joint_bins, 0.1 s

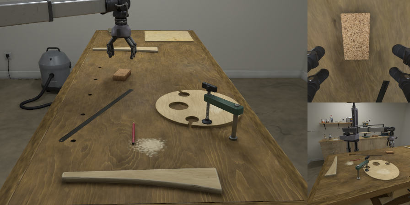R joints -85 199 237 0 -90 55, 127 913 123, 0 0 -100, 86 51 0, 92, tips 18 -54 147, 18 54 147, -18 54 147, -18 -54 146. Torso joints 889. Camera 1294 -129 559, -62 67 -41, 74 68 1

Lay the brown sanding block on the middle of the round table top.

127 129 129 128 128 129 183 128 131 128 128 126 128 128 126 128 128 130 128 128
